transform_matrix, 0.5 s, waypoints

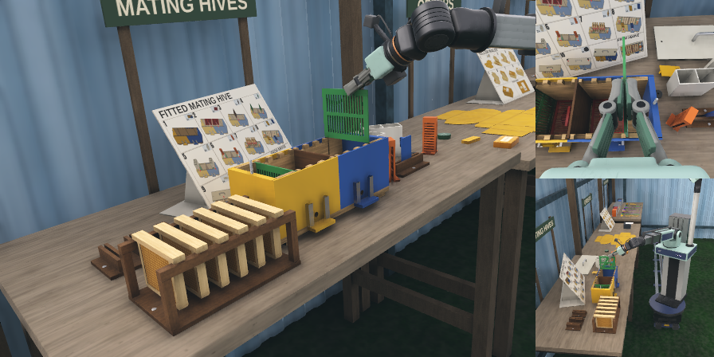R 794 -211 269, 40 -75 -52, -88 -47 0, 2. Camera 1206 748 408, -19 -93 -31, -97 23 -10
matrix: 0.250 -0.880 0.403 0.794 -0.458 -0.475 -0.752 -0.211 0.853 0.004 -0.522 0.269; gripper: 0.002

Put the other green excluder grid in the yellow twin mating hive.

matrix: 0.250 -0.880 0.404 0.793 -0.457 -0.475 -0.752 -0.211 0.853 0.003 -0.521 0.198; gripper: 0.000
